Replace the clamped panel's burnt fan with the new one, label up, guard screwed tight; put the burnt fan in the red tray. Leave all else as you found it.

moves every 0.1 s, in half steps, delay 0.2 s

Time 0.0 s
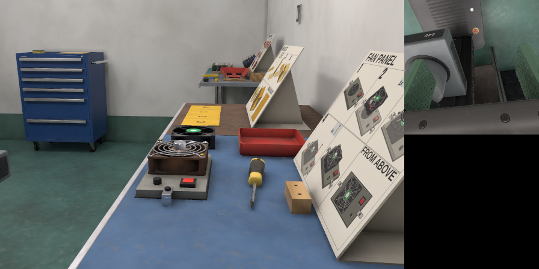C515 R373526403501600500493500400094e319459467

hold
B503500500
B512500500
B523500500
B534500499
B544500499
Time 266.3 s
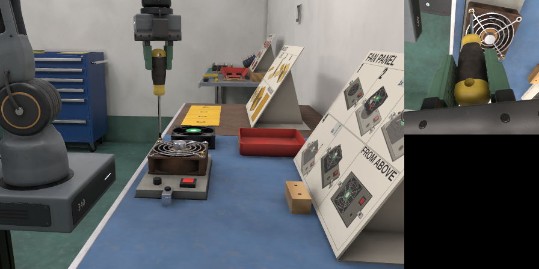C515 R476517459500600499595500532031e392459448

R500496500500508500500
R502498499501508502500
R502498499
R500496500
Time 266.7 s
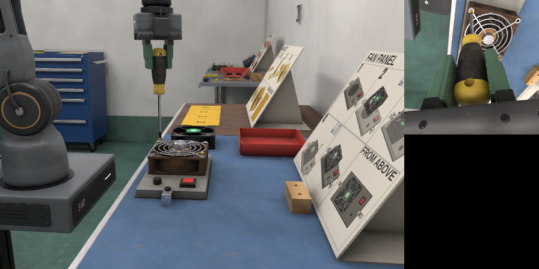C515 R476516459500600499595500532031e392459448

R500494500
hold
hold
hold
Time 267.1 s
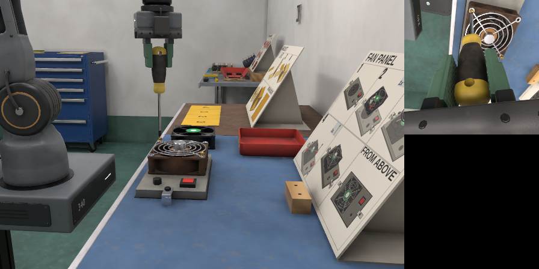C515 R476515459500600499595501531031e393459448

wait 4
R496498500499520498500
R497498499499554498500
R500498500500576500500
R504500499501584502500
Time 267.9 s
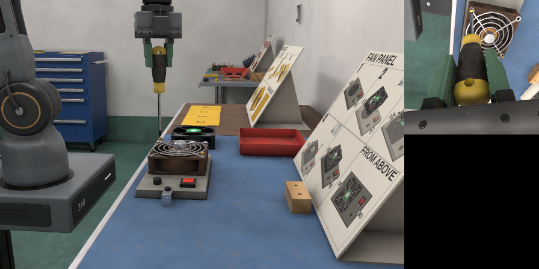C515 R476515459500600499597500525031e392459448

R500500500500586500500
R500500500500586500500
R500500500500586500500
R500500500500586500500
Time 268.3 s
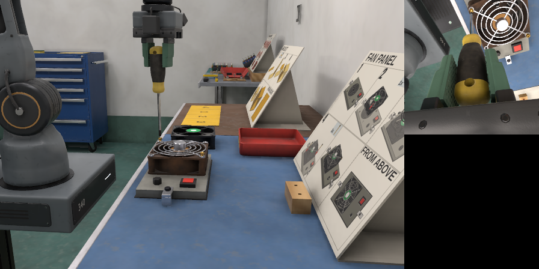C515 R476515458499600499594500467031e393459448

R498498501500588500500
R498500501500586500500
R500500500500586500500
R501500502500586500500
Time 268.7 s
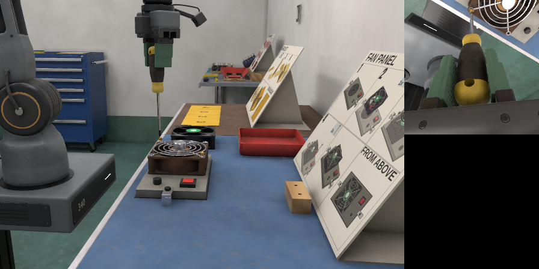C515 R476515458499600499555500417031e393459448

R501500502500586500500
R500500500500586500500
R500500500500586500500
R500500500500586500500
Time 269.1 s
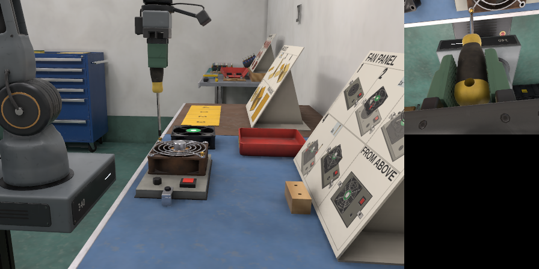C515 R476515458499600500495500400031e393459448

R500500500500586500500
R500498500500586500500
R500498500500586500500
R500500500500586500500
